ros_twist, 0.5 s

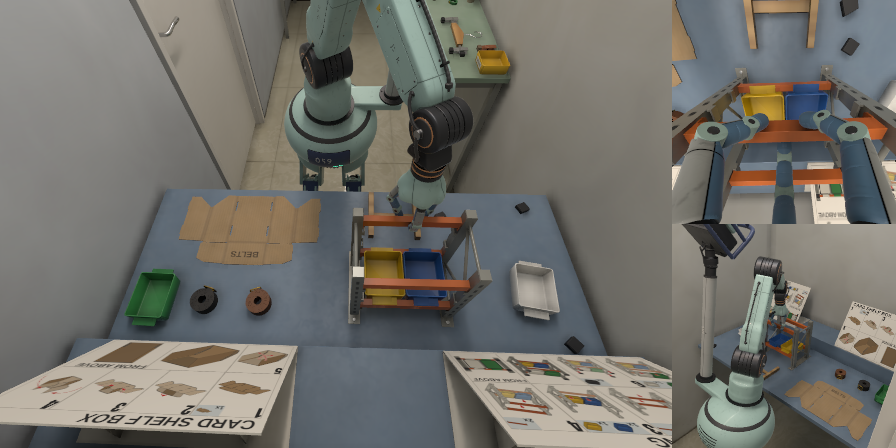R 425 213 242, 9 0 -100, 53 85 5, 31, tips 0 -29 146, 26 13 146, -11 7 150. Base. Camera 801 68 842, -52 -4 -86, -4 100 -2

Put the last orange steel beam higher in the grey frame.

twist: {linear: {x: -0.001, y: 0.001, z: -0.030}, angular: {x: 0.00, y: -0.02, z: 0.00}}
gripper: {position: 0.017}
thumb: {thumb_x: 0.000, thumb_y: 0.000, thumb_z: 0.000}
index: {index_x: 0.000, index_y: 0.000, index_z: 0.000}
middle: {middle_x: 0.000, middle_y: 0.000, middle_z: 0.000}
cmd_vel: {linear: {x: 0.000, y: 0.000}, angular: {z: 0.000}}
